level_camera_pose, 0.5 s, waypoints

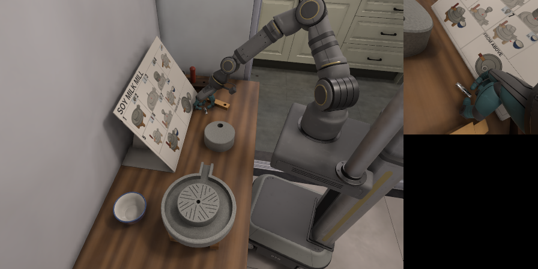R 5 761 805, 1 100 -6, -98 0 -22, 12, tips 14 22 90, 15 57 91, 5 37 63. Base. Camera 761, -1 75 66, 100 1 0
R501690451501600494402500478012t500500500i500500500m500500500 B500500500

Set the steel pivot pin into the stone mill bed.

R501691451501600494403500478013t500501500i499498501
